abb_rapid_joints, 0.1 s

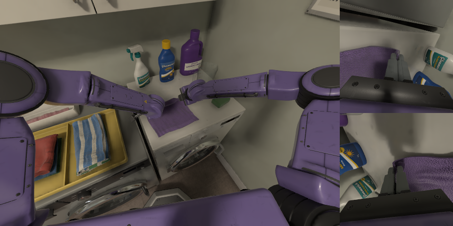R joints 119 38 46 104 -102 -41 -15, 619 -148 54, 60 18 -78, -75 -22 -63, 8. L joints 130 0 40 103 -81 -60 44, 557 48 53, 60 18 -78, 74 23 63, 4. Torso joints 706. Base. Head -8 52. Camera 124 -10 564, 61 -9 -79, -14 -99 0
T_ROB_R: MoveAbsJ [119.0,37.5,45.6,104.2,-101.8,-40.8,-14.7], vmax, fine, tool0;
T_ROB_R: g_MoveTo 8.0;
T_ROB_L: MoveAbsJ [130.1,-0.4,40.5,103.0,-81.1,-60.2,44.2], vmax, fine, tool0;
T_ROB_L: g_MoveTo 4.4;
Set_torso [705.5];
Set_base [0.0,0.0,0.0];
Set_head [-8.0,52.1];

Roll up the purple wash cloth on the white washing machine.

T_ROB_R: MoveAbsJ [112.4,44.1,48.8,110.6,-131.1,-42.2,5.2], vmax, fine, tool0;
T_ROB_R: g_MoveTo 8.4;
T_ROB_L: MoveAbsJ [131.2,-8.3,37.0,106.8,-91.8,-64.2,63.3], vmax, fine, tool0;
T_ROB_L: g_MoveTo 2.4;
Set_head [-7.9,52.1];
